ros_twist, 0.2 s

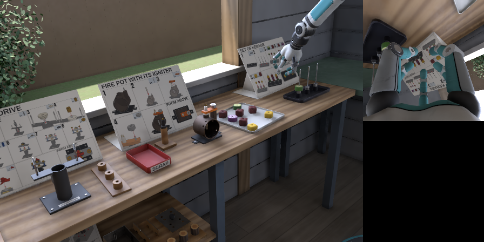R 660 -314 190, 47 -25 -85, 79 -32 53, 50, tips 0 -33 146, 32 -10 147, 20 26 146, -19 27 147, -31 -10 147. Base. Camera 47 1325 665, 57 -72 -40, -80 -59 -7

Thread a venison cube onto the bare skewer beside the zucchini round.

twist: {linear: {x: 0.094, y: 0.207, z: -0.038}, angular: {x: -0.02, y: 0.17, z: 0.49}}
gripper: {position: 0.049}
thumb: {thumb_x: 0.000, thumb_y: 0.000, thumb_z: 0.000}
index: {index_x: 0.000, index_y: 0.000, index_z: 0.000}
middle: {middle_x: 0.000, middle_y: 0.000, middle_z: 0.000}
ring: {ring_x: 0.000, ring_y: 0.000, ring_z: 0.000}
little: {little_x: 0.000, little_y: 0.000, little_z: 0.000}
cmd_vel: {linear: {x: 0.000, y: 0.000}, angular: {z: 0.00}}
